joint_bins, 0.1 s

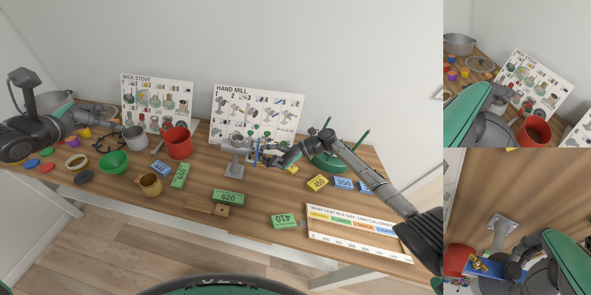R joints 34 36 -34 64 102 -76 110, 529 -161 158, 26 97 0, -25 7 -96, 24, tips 12 25 124, 25 64 125, 5 64 125, -10 42 56, -22 41 51. L joints -16 53 20 134 37 -56 94, 469 301 367, 58 -58 -57, -71 -70 -1, 96, tips 15 12 123, 21 -106 124, 4 -106 125, -13 -107 122, -28 -104 102. Torso joints 447. Base. Head 0 46. Camera 82 -1 648, 70 0 -72, 0 -100 0

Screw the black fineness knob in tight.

128 128 128 127 128 128 128 72 128 127 128 128 129 128 128 129 128 128 128 128 128 128 128 128 128 128 128 128 128 128 255 128 128 128 128 128 128 128 128 128 128 128 128 128 128 128 128 128 128 128 128 128
